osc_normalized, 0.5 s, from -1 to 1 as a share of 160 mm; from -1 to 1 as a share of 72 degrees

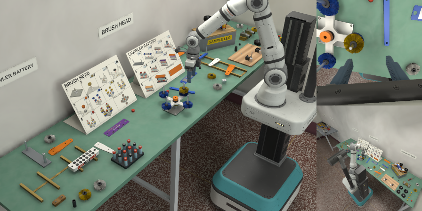R 239 -393 146, 0 0 -100, -95 -31 0, 68. Base. Camera 1761 606 1239, -63 -51 -58, -63 78 0

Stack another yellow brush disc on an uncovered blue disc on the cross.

[-0.708, -0.034, -0.152, 0.000, 0.001, -0.235, -0.24, 0.000, 0.000, 0.000]
